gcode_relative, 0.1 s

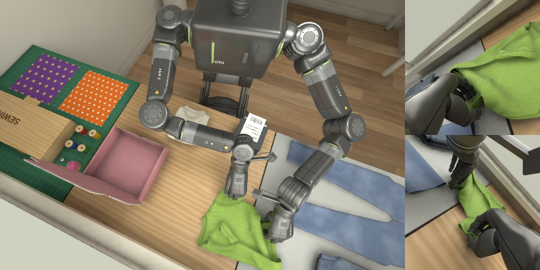R 515 113 16, 0 -1 -100, 100 10 0, 4, tips 16 43 121, 21 59 124, 4 63 124, -13 61 122, -27 64 109. L 628 240 16, 1 0 -100, -100 -5 -1, 29, tips 15 -26 124, 21 -70 125, 4 -69 125, -12 -68 122, -27 -70 110. Base. Camera 613 -1 779, -36 -8 -93, -19 98 -1

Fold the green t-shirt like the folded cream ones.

T1 G91 G1 X0.0 Y0.0 Z0.0 A0.0 B0.0 C0.0 S8.5
T1 M100 (thumb) -0.1 -1.5 0.6
T1 M100 (little) -0.1 -1.1 0.0
T2 G91 G1 X0.0 Y0.0 Z0.0 A0.0 B0.0 C0.0 S3.4
T2 M100 (thumb) 0.5 -7.8 -3.4
T2 M100 (index) 0.0 4.5 -1.2
T2 M100 (middle) -0.2 2.3 -0.6
